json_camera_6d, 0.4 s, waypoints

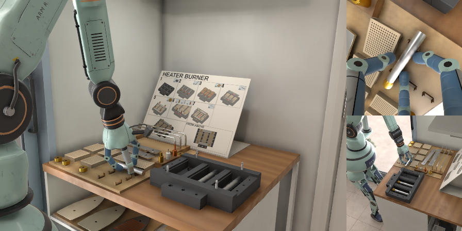R -136 152 958, 18 86 47, -58 48 -66, 33, tips 0 -25 147, 21 12 147, -21 12 146. Base. Camera 405, 2 -97 -24
{"arm": {"position": [-0.136, 0.152, 0.958], "rotation": [0.794, 0.156, -0.588, -0.580, 0.484, -0.655], "gripper": 0.033, "thumb": [0.000, -0.025, 0.147], "index": [0.021, 0.012, 0.147], "middle": [-0.021, 0.012, 0.146]}, "base": [0.000, 0.000, 0.000]}

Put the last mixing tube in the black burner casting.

{"arm": {"position": [-0.136, 0.154, 0.959], "rotation": [0.794, 0.157, -0.588, -0.580, 0.484, -0.655], "gripper": 0.027, "thumb": [0.000, -0.019, 0.147], "index": [0.016, 0.009, 0.146], "middle": [-0.016, 0.010, 0.146]}, "base": [0.000, 0.000, 0.000]}
